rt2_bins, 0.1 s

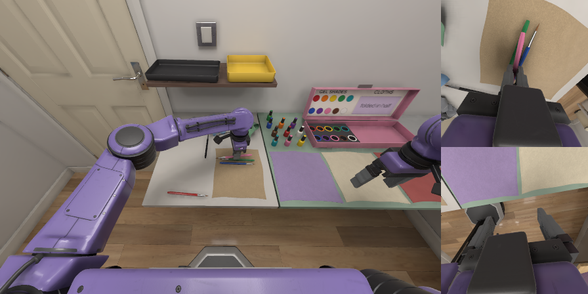R 334 -470 175, 0 0 -100, 0 -100 0, 94. L 531 -73 50, -1 0 -100, -99 -12 1, 10. Base. Head 0 50. Camera 127 -1 589, 64 0 -77, 0 -100 0

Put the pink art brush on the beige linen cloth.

0 128 128 128 128 128 128 0 127 126 125 127 127 119 236 128 128 128 128 128
